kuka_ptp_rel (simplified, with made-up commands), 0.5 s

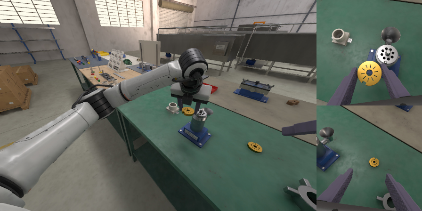R joints 71 64 -37 127 -106 104 51, 468 -300 258, 59 0 -81, 0 -100 0, 81. L joints 84 14 -65 90 -123 100 60, 573 24 193, 48 -5 -88, -11 -99 0, 57. Torso joints 352. Camera 154 29 489, 78 27 -57, 32 -95 0

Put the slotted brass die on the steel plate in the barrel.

R: PTP_REL {A1 0.92, A2 -0.26, A3 -0.40, A4 -0.36, A5 0.29, A6 0.37, A7 0.02}
L: PTP_REL {A1 6.61, A2 -8.60, A3 -4.98, A4 -9.37, A5 1.38, A6 2.66, A7 12.88}
L: GRIP(47.0)
SET_torso({t1 -3.0})
